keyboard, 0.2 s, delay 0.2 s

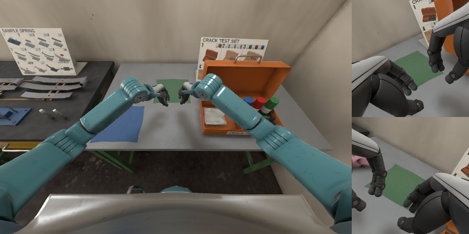R 30 439 426, -33 94 4, -3 -5 100, 20, tips 15 29 124, 21 64 125, 4 64 125. L -46 441 414, 39 92 3, -5 5 -100, 20, tips 15 -29 125, 21 -64 125, 4 -65 125. Base. Head 0 54. Camera 1398, 0 81 58, 100 0 0

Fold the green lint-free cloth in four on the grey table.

B 1 8 0.0
